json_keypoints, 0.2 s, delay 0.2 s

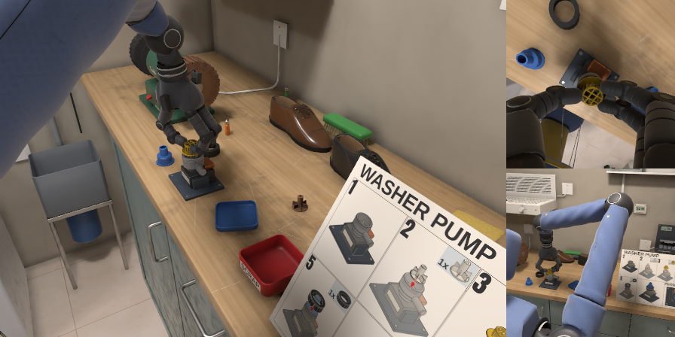R 656 86 100, 11 2 -99, 50 -86 4, 22, tips 0 -23 158, 15 22 160, -15 21 160. Base. Camera 385 -710 559, 40 74 -53, 87 -49 -2
{"arm": {"points": [642.1, 83.5, 219.2, 645.3, 104.2, 99.3, 666.4, 68.1, 100.9], "thumb": [0.0, -22.6, 157.7], "index": [15.2, 22.0, 159.5], "middle": [-15.2, 21.4, 159.8]}, "base": [0.0, 0.0, 0.000]}

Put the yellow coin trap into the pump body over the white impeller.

{"arm": {"points": [641.7, 83.7, 214.7, 646.1, 97.0, 94.7, 659.8, 73.4, 95.7], "thumb": [0.0, -18.7, 156.1], "index": [15.2, 18.3, 158.2], "middle": [-15.2, 17.7, 158.4]}}
